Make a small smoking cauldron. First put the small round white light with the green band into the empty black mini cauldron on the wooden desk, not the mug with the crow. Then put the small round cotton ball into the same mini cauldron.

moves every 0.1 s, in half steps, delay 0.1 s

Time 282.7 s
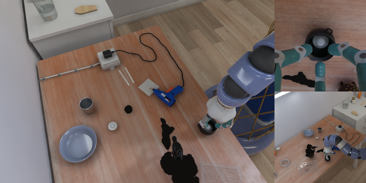C558 R562660319500600500494500400030t500477647i520512646m480511646e620596350

R502462499
hold
hold
hold
hold
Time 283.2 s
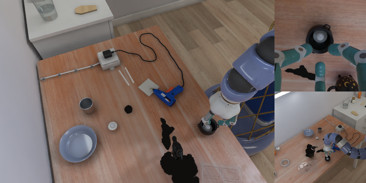C558 R562656319500600500494500400030t500477647i520512646m480511646e620594349

R490498506t500494500i505503500m494503500e492494498
R475498513502502499500t500484500i514508500m486508500e477492497
R447498525e453494500
R423500535500504500500e432496503
R400500546500506500500e415498509
R385500553500506500500e399500514
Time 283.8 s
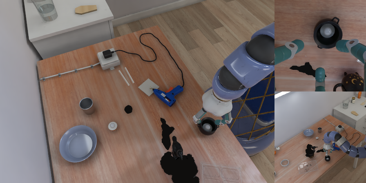C558 R553656323500600500492500400061t500461647i533519646m467519647e610593349

R376500554500506500500e388500516
R370500552500506500500e380502521
R368500549498508501500e372500528
R366498545498508501500
R365498539498506501500
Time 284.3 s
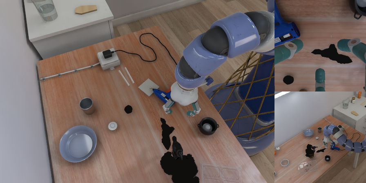C558 R528656333501600501487501401062t500461647i534520646m466519646e586593353

R363498533498506501500
R362502527498506501500
R365512520498506501500
R370530517498506501500
R386552517498506501500
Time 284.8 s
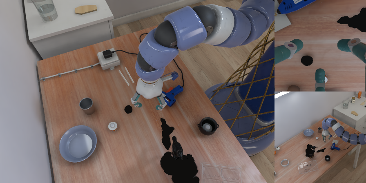C558 R500657339501600501483501401062t500461647i534520646m466519646e558592363

R415572514497506502500
R440578508497506502500
R466578506
R481564500497504502500
R493548497
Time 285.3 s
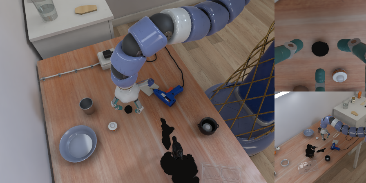C558 R485673342501600502480502402062t500461647i534520646m466519646e541596373

R496532498
hold
R503508498
hold
hold
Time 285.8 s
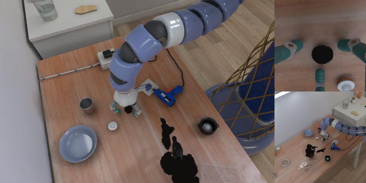C558 R484677341501600500479501402062t500461647i534520646m466519646e541598374

hold
hold
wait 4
R502496496t500512500i490494500m510494500
R502496496498502501500
R502496496t500512500i490494500m510494500
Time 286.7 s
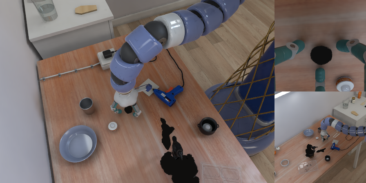C558 R484677341500600500479500402046t500470647i527516647m473515647e541598374

Rt500512500i490494500m511494500
Rt500503499i497498499m503498499
Rt500510496i488493495m512493495
Rt500503500i496498500m504498500
Ri498499501m502499501
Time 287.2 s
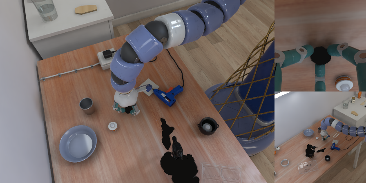C558 R484677341500600499478499402019t500482645i515509644m485508644e541598374

Rt500498502i502501502m498501502
Rt500507497i491495496m509495496
Rt500514493i482490490m518490490
R503490498t500512495i485491492m515491492
R503478498503498501500t500505498i493496497m507496497
R510454497t500501500i498499500m503499500
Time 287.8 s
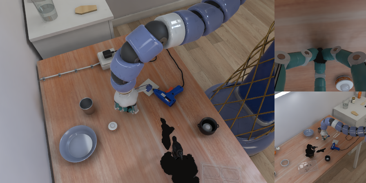C558 R484676341500600499478499402004t500489643i508504642m492504642e541598374

R516426495t500500501i500500501m501501501
R538406489t500499501i500501501m500501501e548456467
R566402481i501501501m499501501e572454450
R597416475t500500501
R621444469t500500501i501501501m499501501
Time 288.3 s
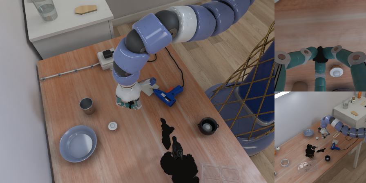C558 R492660338499600500479499402010t500486645i511506645m489506645e553591366

R635468468t500500501i501501501
R644488467
R647496465
R644498465
R647502465
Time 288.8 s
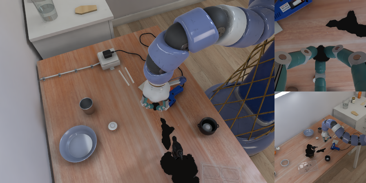C558 R516655332499600499479499402012t500486647i513507646m488507646e581590354

R647502465
R646502464
R643506466
R635514468
R621524472e603520501
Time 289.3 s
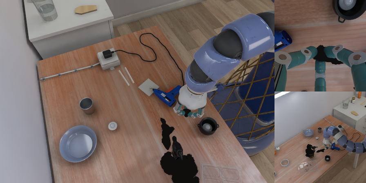C558 R545656325500600500479500402012t500486647i513507646m488507646e609589349

R597532479e577540508
R571540486e552554513
R547540488e532550514
R528534492
R514524496
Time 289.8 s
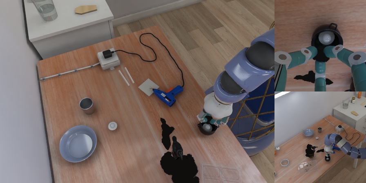C558 R561663321500600501479501402012t500486647i513507646m488507646e620597351

hold
hold
hold
R503500501
hold
hold
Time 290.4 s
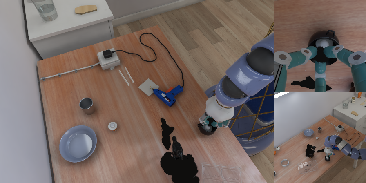C558 R562665321500600501479501402012t500486647i513507646m488507646e620598351

hold
R501500502
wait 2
R502500499
R501500495499500498500
R502500492
R501498490
hold
R501498497498502501500
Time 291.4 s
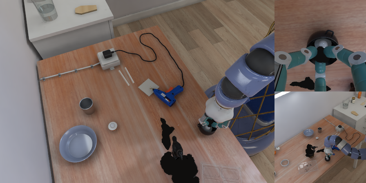C558 R562665320501600500479500402012t500486647i513507646m488507646e619598351

hold
hold
hold
R502500499m499500500
Rt500496500i503502500m496502500
Rt500490501i508505501m491505501
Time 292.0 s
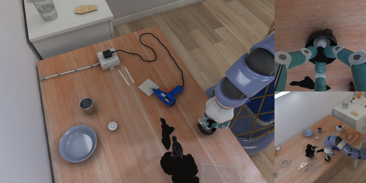C558 R562665320500600500478500402014t500485647i513508646m487507646e619598351

Rt500487500i511506500m488507500
Rt500490499i510505500
Rt500494499i506503500
hold
hold
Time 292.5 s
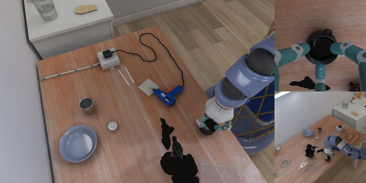C558 R562665320500600500478500402041t500471646i525514646m475514646e619598351

R503496501
R503488501
R503476501501498502500
R502454499
R502432499498498504500
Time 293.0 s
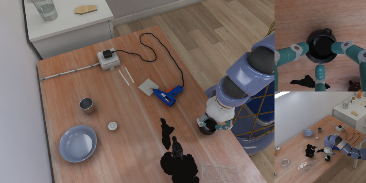C558 R562662320500600500479500402042t500471646i525514646m475514646e620597351

R502416499493500504500
R500410500491500505500e520446486
R501424502493500504500e518450487
R503446501495500503500e515460491
R503470501
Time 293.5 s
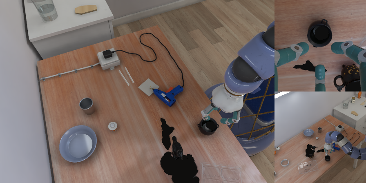C558 R562647320497600495479494402042t500471646i525514646m475514646e623588348

hold
R501494502
hold
hold
hold
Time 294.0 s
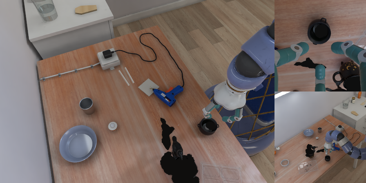C558 R562645320497600494479494402042t500471646i525514646m475514646e624587348

hold
hold
hold
hold
hold
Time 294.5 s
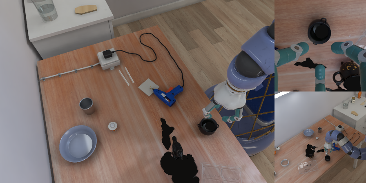C558 R562645320497600494479494402042t500471646i525514646m475514646e624587348

hold
hold
hold
hold
hold
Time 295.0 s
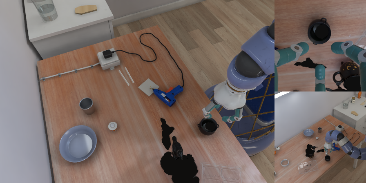C558 R562645320497600494479494402042t500471646i525514646m475514646e624587348

done
